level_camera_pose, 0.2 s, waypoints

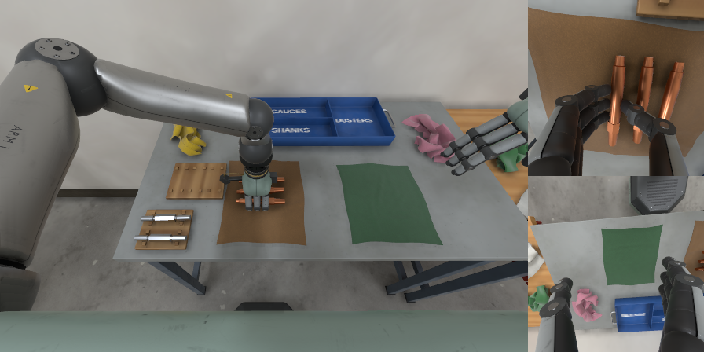R 443 337 278, 0 100 0, -100 0 0, 126, tips 0 -75 145, 23 74 147, 0 74 147, -23 74 147. L -19 598 337, 0 100 -1, 2 1 100, 12, tips 0 15 144, 23 -15 146, 0 -15 146, -23 -14 146. Base. Head 0 54. Camera 625, 0 81 58, 100 0 0
R611584320500600500400500500126t500500500i500500500m500500500r500500500 L495650334500600499502501600012t500500500i500500500m500500500r500500500 B500500500 E500500

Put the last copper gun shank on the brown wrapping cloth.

L495650335500600499502501600000t500483492i500509497m500510497r500510496 E499500
